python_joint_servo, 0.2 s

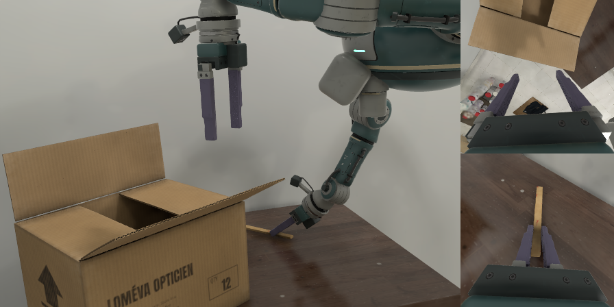R joints -20 17 -10 49 -86 -35 -35, 164 -424 21, 50 -61 -62, -77 -64 0, 17. L joints 92 13 -78 70 88 -101 -163, 398 55 425, 0 -2 -100, -65 -76 2, 80. Torso joints 842. Camera 576 894 590, -21 -95 -24, -97 23 -6
right.servo_j([-0.348, 0.290, -0.169, 0.863, -1.496, -0.610, -0.605])
right.gripper.move(0.017)
left.servo_j([1.606, 0.224, -1.360, 1.222, 1.540, -1.768, -2.845])
left.gripper.move(0.080)
torso.move(0.842)

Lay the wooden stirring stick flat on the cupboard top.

right.servo_j([-0.298, 0.288, -0.206, 0.763, -1.547, -0.619, -0.517])
right.gripper.move(0.000)
